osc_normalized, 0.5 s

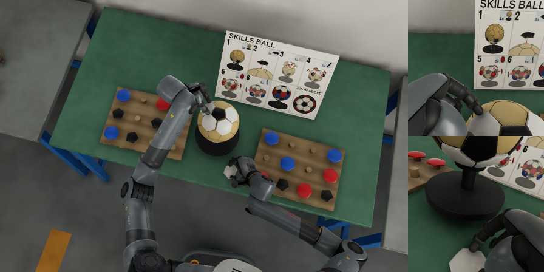R 500 5 796, -7 41 -91, 100 6 -5, 20, tips 17 22 123, 26 72 125, 6 45 64, -13 42 57. L 661 133 1025, -28 -55 -79, -88 -17 44, 23, tips 17 -20 124, 26 -74 125, 6 -44 75, -13 -40 67. Base. Camera 103 66 2334, 32 4 -95, 13 -99 0

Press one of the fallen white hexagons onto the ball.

[0.000, 0.000, 0.000, 0.000, 0.000, 0.000, 0.90, 0.000, 0.000, 0.000, 0.000, 0.000, 0.000, 0.000, 0.000, 0.000, 0.000, 0.000, 0.000, 0.013, 0.026, 0.041, 0.000, 0.000, 0.000, 0.45, 0.003, 0.006, -0.001, 0.000, 0.000, 0.000, 0.000, 0.000, 0.000, 0.000, 0.000, 0.000, 0.000, 0.000, 0.000]
